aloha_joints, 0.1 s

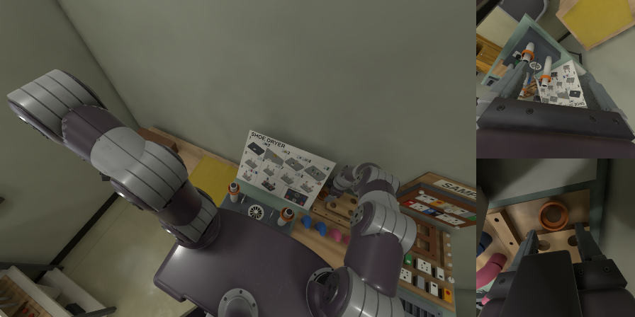R joints 4 84 17 47 0 31 -93, 537 -225 58, 1 0 -100, 100 -1 1, 65. L joints 85 13 36 104 22 50 -158, 145 436 353, 25 -37 -90, 82 57 -1, 94. Torso joints 903. Base. Camera 3 32 985, 47 24 -85, 45 -89 0
[1.487, 0.220, 0.635, 1.823, 0.376, 0.869, -2.750, 1.00, 0.076, 1.474, 0.300, 0.826, -0.007, 0.535, -1.632, 0.69, 0.903, 0.000, 0.000, 0.000]

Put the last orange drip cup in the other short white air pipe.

[1.486, 0.220, 0.634, 1.823, 0.376, 0.869, -2.749, 1.00, 0.067, 1.520, 0.286, 0.792, -0.006, 0.536, -1.623, 0.69, 0.903, 0.000, 0.000, 0.000]
